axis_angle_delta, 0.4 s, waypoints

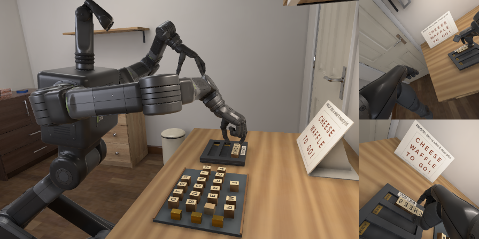R 572 12 70, 0 0 -100, 98 -19 0, 18, tips 15 24 124, 15 70 125, 7 44 74, -10 40 66, -22 39 59. L 390 320 282, 0 0 -100, -100 0 0, 96, tips 15 12 123, 21 -106 124, 4 -106 125, -13 -107 122, -28 -104 102. Base. Camera 508 -850 406, -14 95 -28, 99 14 -5

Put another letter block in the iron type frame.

right position: -4.7 -15.9 -0.2; rotation: -0.11 0.07 -0.99 2.2; gripper: 1.8; thumb: 0.0 0.0 0.0; index: 0.0 0.0 0.0; middle: 0.0 0.0 0.0; ring: 0.0 0.0 0.0; little: 0.0 0.0 0.0
left position: 0.0 -0.1 0.0; rotation: 1.00 -0.01 0.03 0.2
base: 0.0 0.0 0.0
